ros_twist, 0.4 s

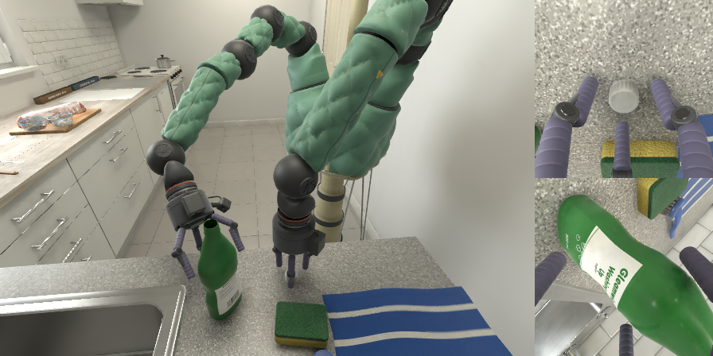R 733 119 1004, 18 75 -64, -76 51 39, 102. L 599 204 928, 0 0 -100, -89 46 0, 55. Camera 906 411 1400, -63 -56 -53, -65 76 -3

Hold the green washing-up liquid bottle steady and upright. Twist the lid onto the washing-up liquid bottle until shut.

right_twist: {linear: {x: 0.007, y: 0.018, z: -0.015}, angular: {x: 0.00, y: 0.00, z: 0.00}}
right_gripper: {position: 0.102}
left_twist: {linear: {x: 0.000, y: -0.001, z: -0.019}, angular: {x: -0.02, y: 0.01, z: 0.00}}
left_gripper: {position: 0.055}
